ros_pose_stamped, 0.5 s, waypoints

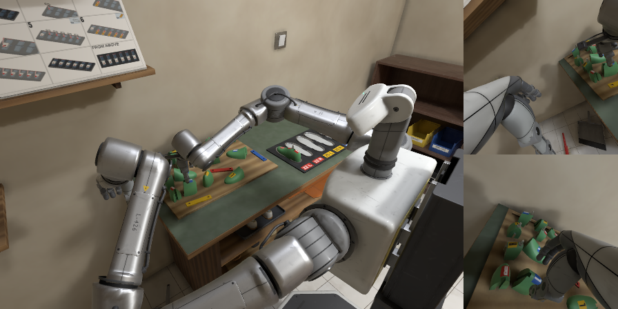R 665 144 105, 0 0 -100, 86 -51 0, 50, tips 13 18 134, 25 84 135, 6 84 136, -11 43 71. L 520 430 249, 0 0 -100, -100 0 0, 104, tips 9 10 133, 25 -112 135, 7 -113 135, -11 -113 131. Base. Camera -76 597 761, 60 -58 -56, -70 -71 -3
right_pose: {position: {x: 0.6645, y: 0.1437, z: 0.1046}, orientation: {x: 0.868, y: 0.496, z: -0.001, w: 0.001}}
right_gripper: {position: 0.0499}
right_thumb: {thumb_x: 0.0131, thumb_y: 0.0176, thumb_z: 0.1343}
right_index: {index_x: 0.0253, index_y: 0.0835, index_z: 0.1354}
right_middle: {middle_x: 0.0064, middle_y: 0.0837, middle_z: 0.1357}
right_ring: {ring_x: -0.0107, ring_y: 0.0434, ring_z: 0.0709}
left_pose: {position: {x: 0.5204, y: 0.4299, z: 0.2494}, orientation: {x: 0.707, y: -0.707, z: 0.000, w: 0.001}}
left_gripper: {position: 0.1037}
left_thumb: {thumb_x: 0.0088, thumb_y: 0.0099, thumb_z: 0.1331}
left_index: {index_x: 0.0249, index_y: -0.1125, index_z: 0.1348}
left_middle: {middle_x: 0.0065, middle_y: -0.1126, middle_z: 0.1353}
left_ring: {ring_x: -0.0114, ring_y: -0.1133, ring_z: 0.1313}
base: {forward: 0.0000, left: 0.0000, turn_left: 0.000}

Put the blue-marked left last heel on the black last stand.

right_pose: {position: {x: 0.6647, y: 0.1435, z: 0.0452}, orientation: {x: 0.868, y: 0.496, z: -0.001, w: 0.002}}
right_gripper: {position: 0.0497}
right_thumb: {thumb_x: 0.0134, thumb_y: 0.0176, thumb_z: 0.1344}
right_ring: {ring_x: -0.0108, ring_y: 0.0438, ring_z: 0.0712}
left_pose: {position: {x: 0.5204, y: 0.4298, z: 0.2494}, orientation: {x: 0.707, y: -0.707, z: 0.000, w: 0.001}}
